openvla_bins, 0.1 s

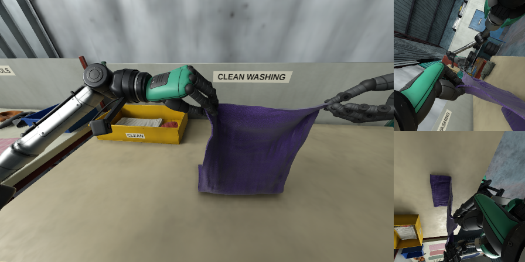R 287 -54 275, -82 11 55, 21 97 12, 0, tips 14 41 124, 23 50 126, 3 50 126, -13 47 122, -28 49 110. L 30 -44 291, 77 37 52, -63 30 72, 0, tips 14 -36 125, 19 -53 126, 4 -50 126, -13 -47 122, -28 -49 110. Base. Head 6 24. Camera 1267, -2 -83 -56

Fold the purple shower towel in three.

128 125 133 126 130 128 0 128 128 128 128 128 128 128 128 128 128 128 128 128 128 128 129 125 133 126 127 127 0 128 128 128 128 128 128 128 128 128 128 128 128 128 128 128 128 128 128 128 128
